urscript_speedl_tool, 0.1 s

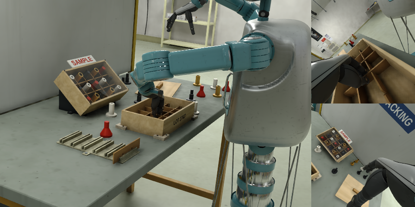R 140 280 2027, 0 100 0, -95 0 31, 96, tips 15 -12 123, 21 106 124, 4 106 125. L 49 589 1684, 5 100 6, -46 7 -89, 0, tips 15 -41 125, 24 -54 125, 7 -54 125. Base. Camera 628, 2 30 95, 100 -8 0

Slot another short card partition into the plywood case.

speedl(in_tool([0.000, 0.000, 0.000, 0.00, 0.00, 0.00]), a=5) # right
rq_move(0) # right
set_thumb([0.000, 0.000, 0.000]) # right
set_index([0.000, 0.000, 0.000]) # right
set_middle([0.000, 0.000, 0.000]) # right
speedl(in_tool([0.000, 0.000, 0.000, 0.00, 0.00, 0.00]), a=5) # left
rq_move(255) # left
set_thumb([-0.010, 0.061, 0.021]) # left
set_index([0.010, -0.041, 0.010]) # left
set_middle([0.000, -0.030, 0.010]) # left
set_base([0.000, 0.000, 0.00])
